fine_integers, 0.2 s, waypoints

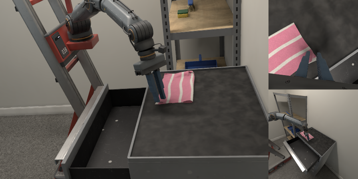R 562 -682 988, 18 -16 -97, -66 -75 0, 22. Camera 713 -1792 1570, -20 88 -43, 98 15 -14
56173,-68178,98830,28411,-10818,3474,2200

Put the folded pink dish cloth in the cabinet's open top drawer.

56242,-67753,101409,28468,-10698,3480,2899
